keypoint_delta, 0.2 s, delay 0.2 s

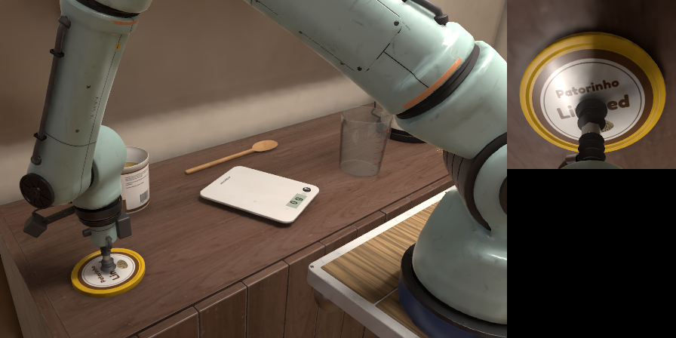R -225 470 577, 1 100 0, -63 0 78, 0. Camera 483, 1 44 90, 100 -3 0

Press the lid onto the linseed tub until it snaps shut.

R501505499499500501499500501
